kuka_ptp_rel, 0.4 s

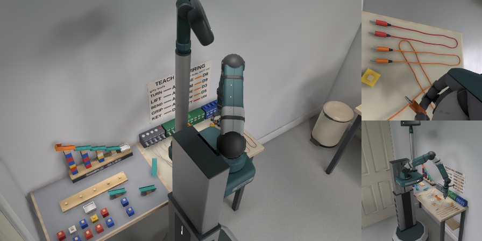R joints -53 57 98 35 96, 319 393 115, -52 31 -80, 52 -63 -58, 0, tips 17 36 105, 19 56 107, 6 44 63. Torso joints 796. Base. Camera -558 -559 1449, 39 58 -71, 84 -55 1

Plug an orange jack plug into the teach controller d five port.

PTP_REL {A1 -5.00, A2 4.19, A3 -2.93, A4 -7.00, A5 -16.51}
